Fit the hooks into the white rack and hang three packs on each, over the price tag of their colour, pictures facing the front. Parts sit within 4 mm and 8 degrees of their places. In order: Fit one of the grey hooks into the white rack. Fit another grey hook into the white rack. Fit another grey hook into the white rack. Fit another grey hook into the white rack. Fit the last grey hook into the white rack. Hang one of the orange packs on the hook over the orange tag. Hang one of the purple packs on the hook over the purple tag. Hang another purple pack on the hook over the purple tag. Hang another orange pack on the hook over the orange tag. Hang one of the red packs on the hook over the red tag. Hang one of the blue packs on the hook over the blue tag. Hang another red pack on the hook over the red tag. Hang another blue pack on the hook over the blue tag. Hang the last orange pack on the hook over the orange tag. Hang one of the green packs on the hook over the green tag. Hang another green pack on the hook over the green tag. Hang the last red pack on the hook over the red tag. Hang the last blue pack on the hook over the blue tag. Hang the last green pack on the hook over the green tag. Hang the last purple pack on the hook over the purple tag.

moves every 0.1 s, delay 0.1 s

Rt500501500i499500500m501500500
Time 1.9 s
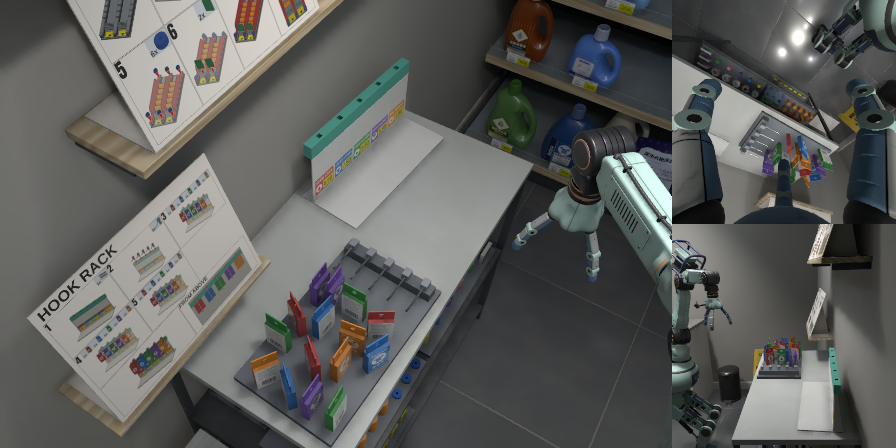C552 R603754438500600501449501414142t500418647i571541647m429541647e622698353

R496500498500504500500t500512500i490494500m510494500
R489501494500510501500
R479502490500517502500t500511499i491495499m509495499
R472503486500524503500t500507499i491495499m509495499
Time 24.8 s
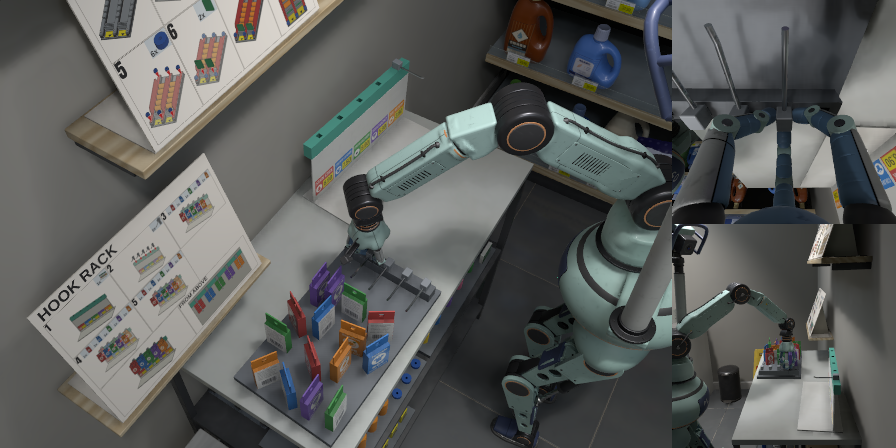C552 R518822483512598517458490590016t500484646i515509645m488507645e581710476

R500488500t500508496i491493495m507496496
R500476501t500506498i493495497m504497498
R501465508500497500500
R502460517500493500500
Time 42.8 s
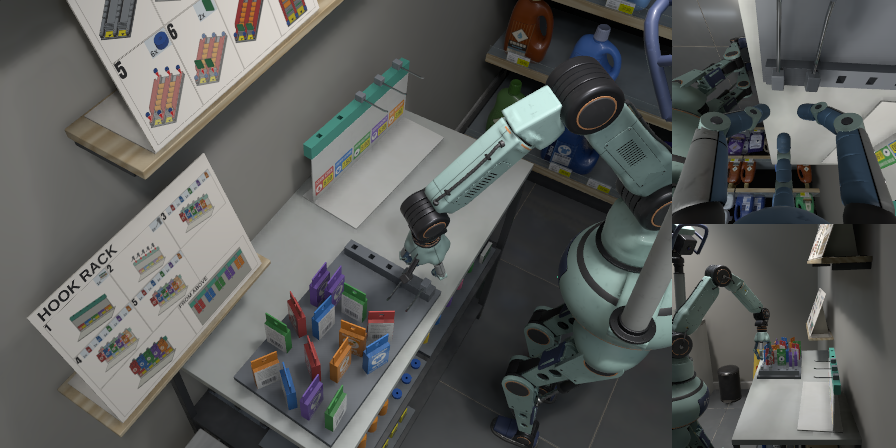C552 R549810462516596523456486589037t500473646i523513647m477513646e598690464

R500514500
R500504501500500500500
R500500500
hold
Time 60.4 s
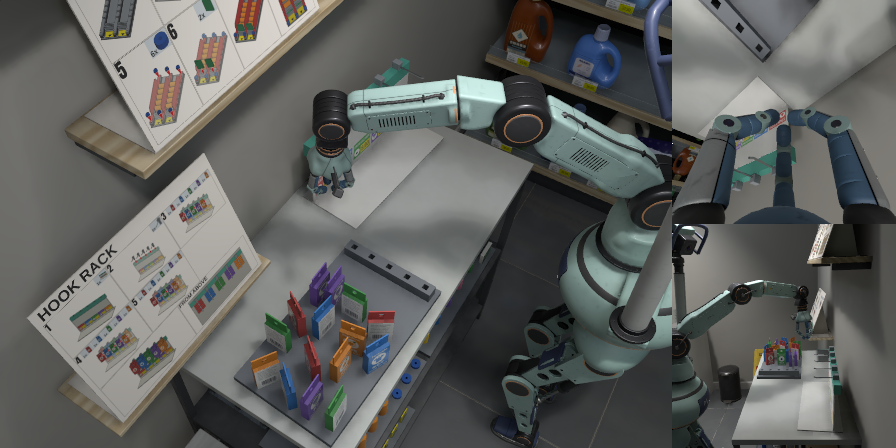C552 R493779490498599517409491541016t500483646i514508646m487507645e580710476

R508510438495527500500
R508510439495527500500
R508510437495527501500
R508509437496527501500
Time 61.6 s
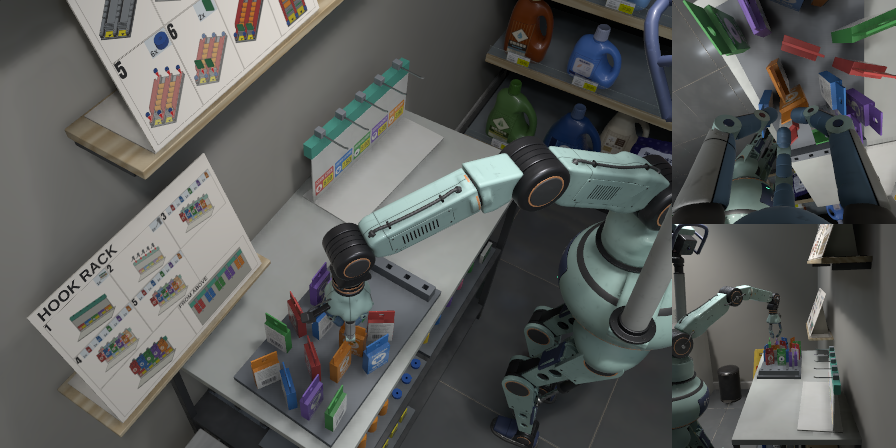C552 R502795415500600501497499600019t500483647i515509646m485509647e581717446

R500508501
hold
R500500500
hold
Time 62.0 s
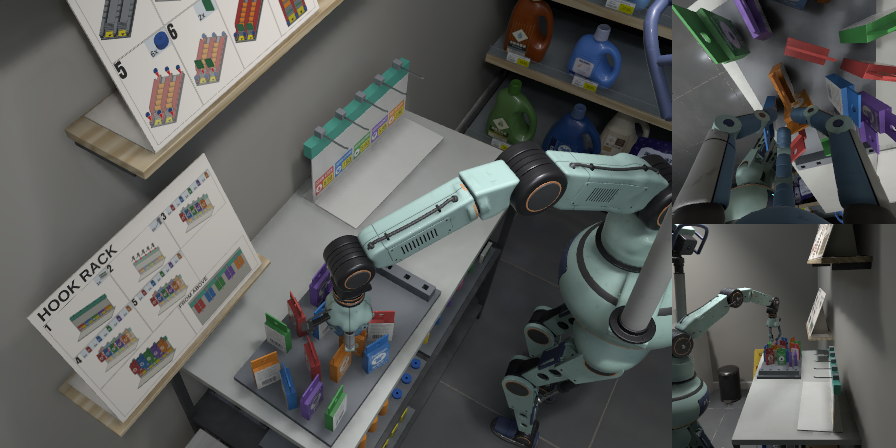C552 R502799415500600500497500600019t500483647i515509646m485509647e581718447

hold
R499507501
R498515501
R498517501
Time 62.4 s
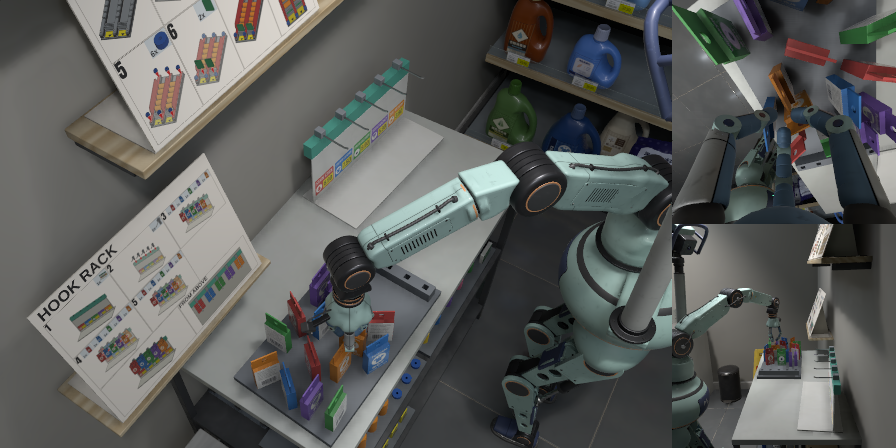C552 R501801415500600500497500600019t500483647i515509646m485509647e580719446

R498514500500501501500t500506500i496498500m505497500
R500508500
Rt500506500i496498500m505497500
Rt500506499i496497500m505497499
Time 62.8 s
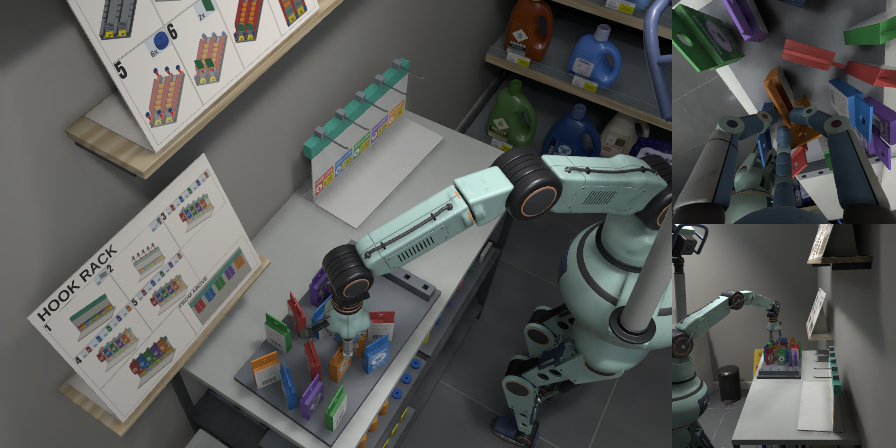C552 R501806415500600500498500600011t500488647i512507646m488507647e579720446

Rt500506500i496497500m505497500
Rt500505500i496497500m505497500
Rt500499500i500500499m505497500
Rt500507496i490494494m509495494
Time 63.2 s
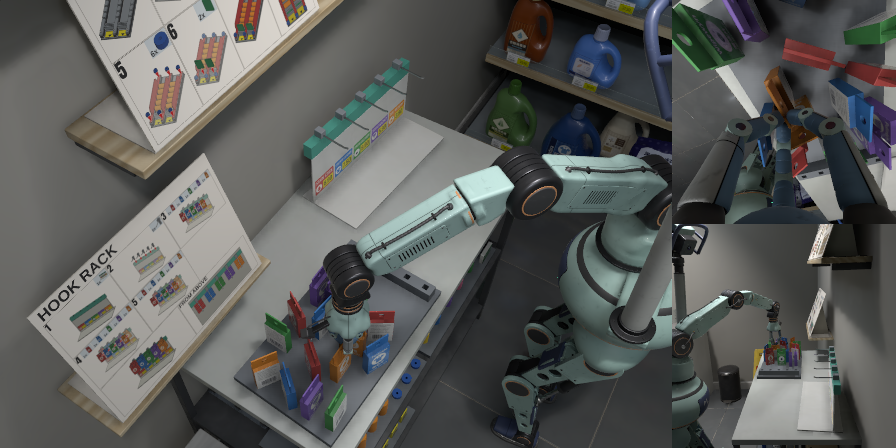C552 R501806415500600500498500600003t500492648i510506648m492504648e579720446

Rt500520487i475485481m524487480
Rt500530477i464479466m534481464
R500498500t500531475i463478463m536480461
R500488500
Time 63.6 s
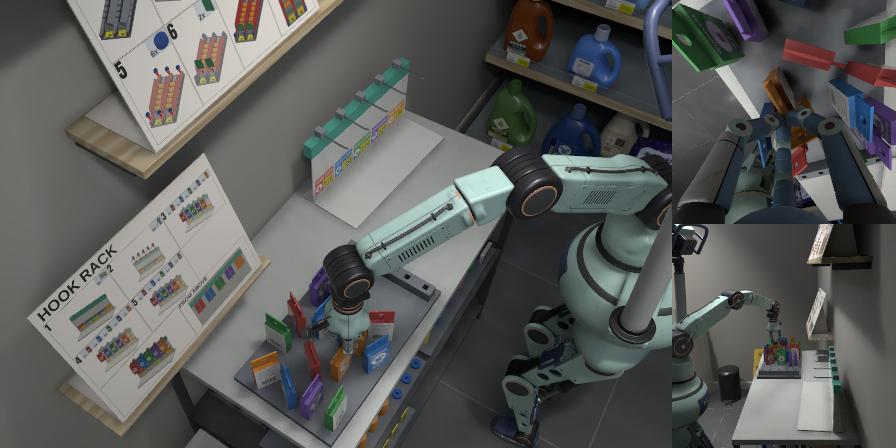C552 R501806415500600500498500600000t500494645i508505646m495502646e579720446

R500475500
R500460500
R501449501
R502444506
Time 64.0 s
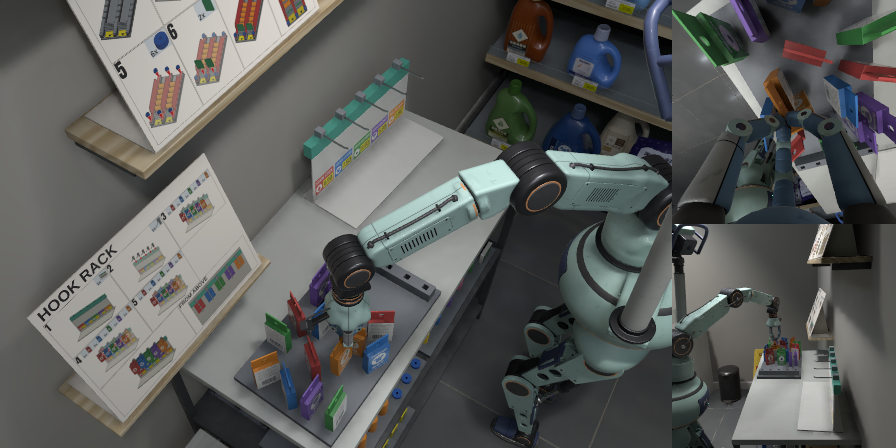C552 R501793416499600500498500600000t500495645i508505646m495503645e582715447

R506446515
R511459532
R517476547
R520489555
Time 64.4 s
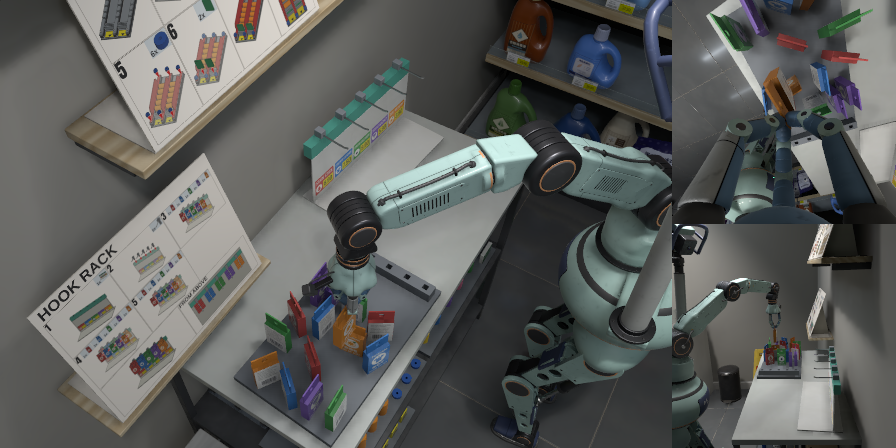C552 R505773425499600500498500600000t500495645i508505646m495503645e589701455

R521497557500501500500
R521501557
R521501557
R521501557501501500500
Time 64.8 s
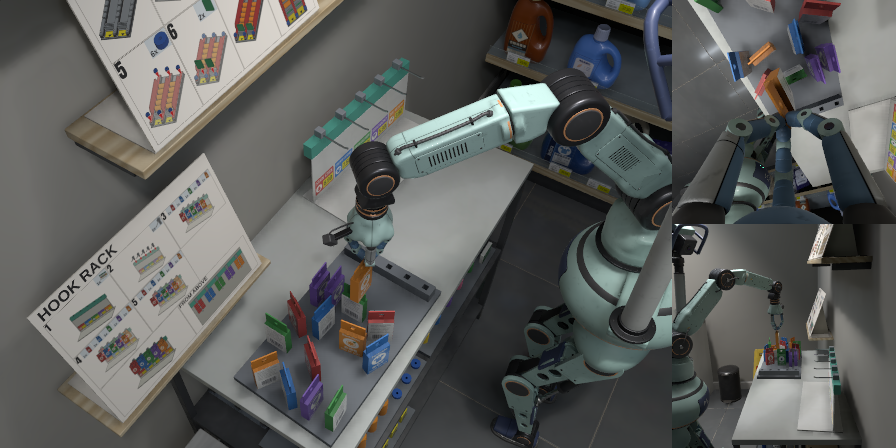C552 R514772450499600499499501600000t500495645i508505646m495503645e599688468

R521501558
R521500558500501500500
R521500558
R521501558
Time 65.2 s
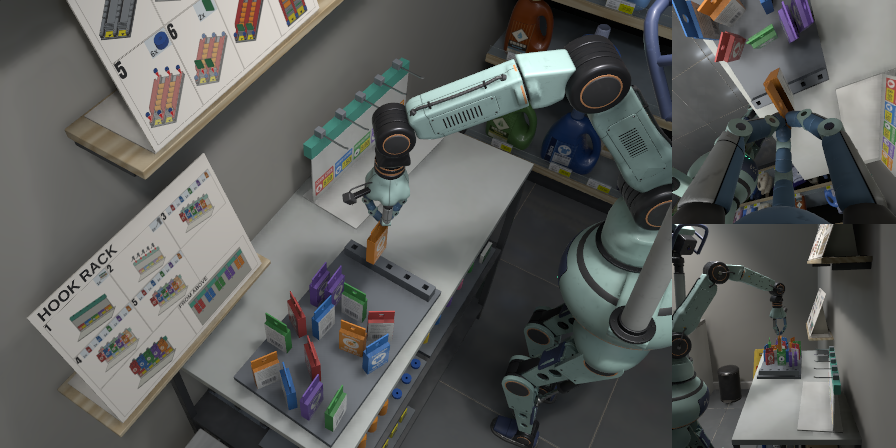C552 R523772475498600499500501600000t500495645i508505646m495503645e608681479

R521501558501500500500
R521501557501501501500
R521501557
R520501557
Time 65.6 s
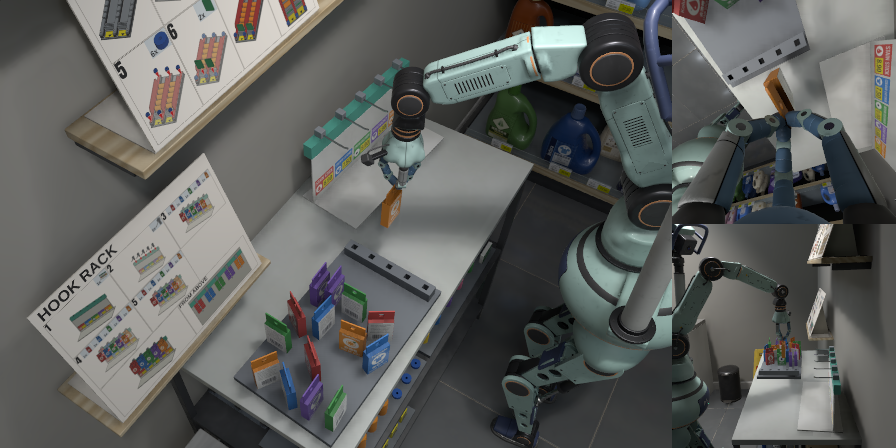C552 R533773501497600499501501600000t500495645i508505646m495503645e615678487

R520501558500501500500
R521501557
R521501557
R521501558
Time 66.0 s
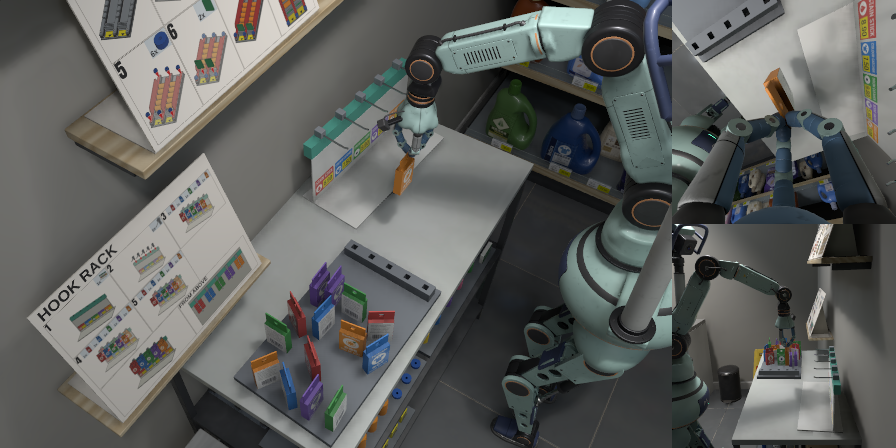C552 R542774526497600498502502600000t500495645i508505646m495503645e618678495

R520501557501501500500
R520501558501501501500
R521501558
R521501558
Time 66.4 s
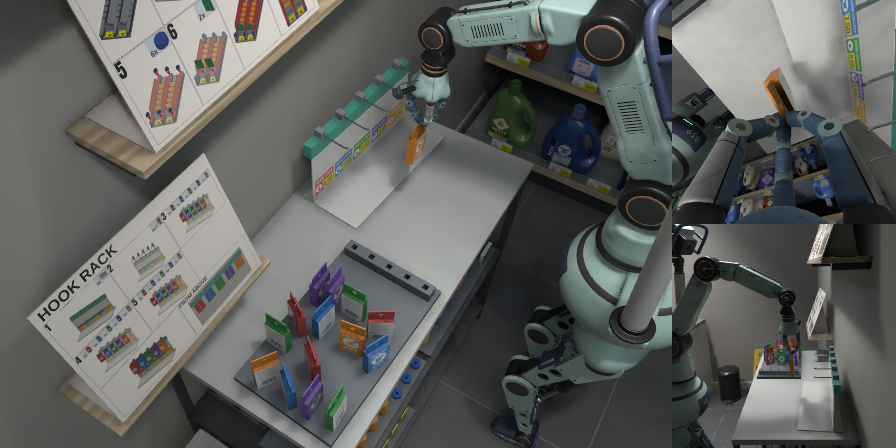C552 R552774551496600499503501600000t500495645i508505646m495503645e619680505

R520501557500501500500
R520501558
R519502557
R516503554501501501500
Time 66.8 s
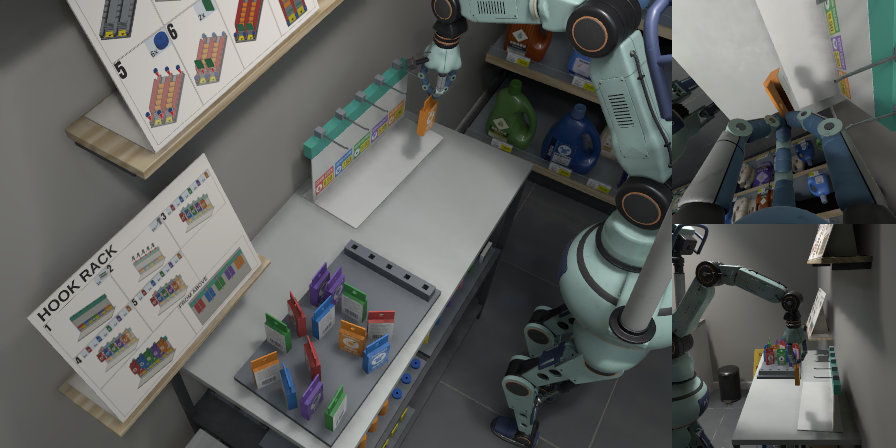C552 R561774576496600498503502600000t500495645i508505646m495503645e619687517

R510505548
R499507533
R491508519
R491505508
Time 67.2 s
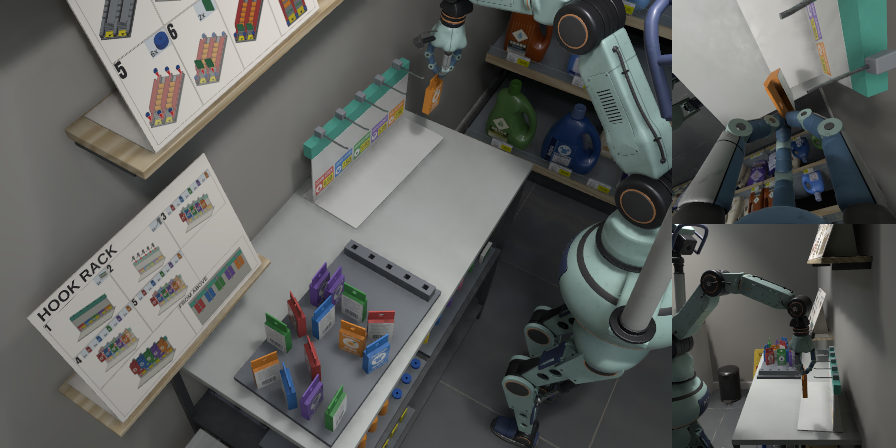C552 R563777594495600498504502600000t500495645i508505646m495503645e616695527

hold
R500500500
hold
hold
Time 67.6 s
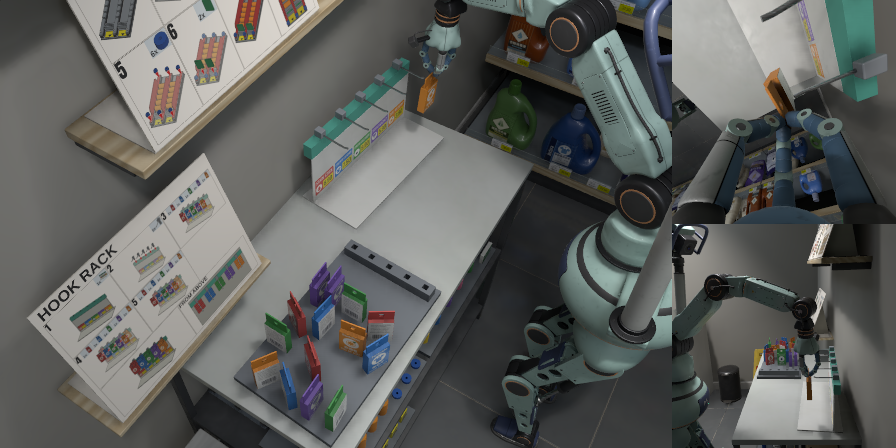C552 R562778595495600499504501600000t500495645i508505646m495503645e616696528

R497503501500502498500
R494507503499504497500
R492506505499504498500
R492502506
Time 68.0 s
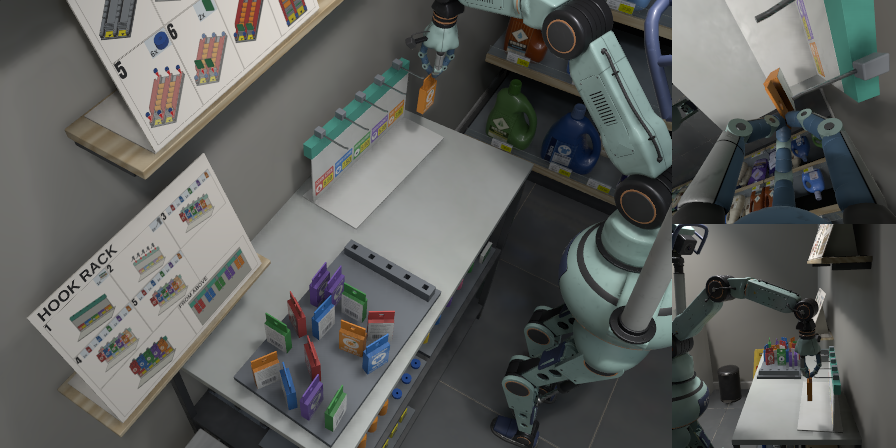C552 R560780596498600498508502600000t500495645i508505646m495503645e613700530

R492500507
R491501508
R487502510
R483502513
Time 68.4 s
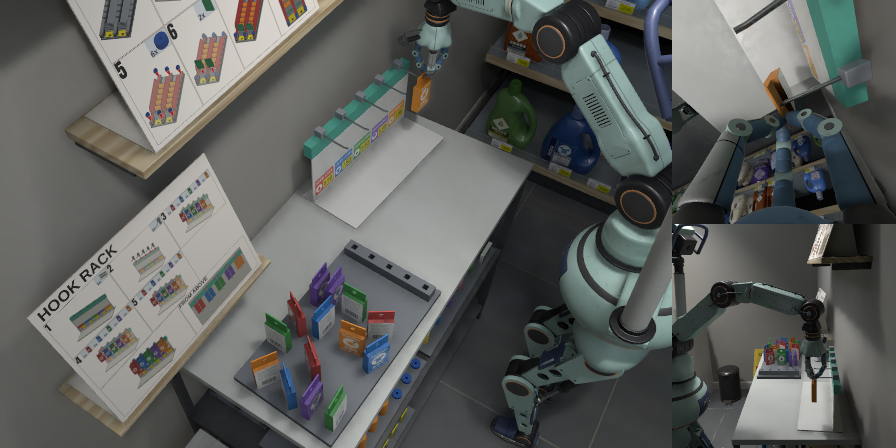C552 R556780600498600498509502600000t500495645i508505646m495503645e610706533

R480501516
R480500516
R484500514
R490501510
